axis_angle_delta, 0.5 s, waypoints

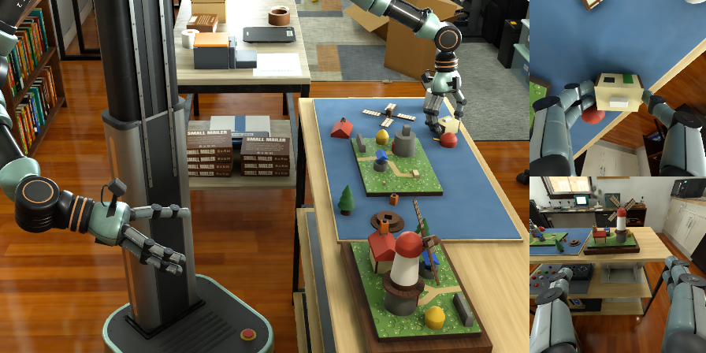R 461 -327 190, 65 70 -29, 74 -67 3, 126, tips 0 -75 146, 12 74 147, -12 74 147. L 405 627 40, 20 -4 -98, 21 98 0, 66, tips 0 42 146, 12 -40 147, -12 -41 147. Base. Camera 1186 -832 862, -60 59 -53, 70 72 0

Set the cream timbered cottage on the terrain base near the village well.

right position: 0.0 0.0 0.0
left position: 0.0 0.0 0.0; gripper: 4.1; thumb: 0.0 -0.3 0.0; index: 0.0 0.9 0.0; middle: 0.0 0.9 0.0
base: 0.0 0.0 0.0
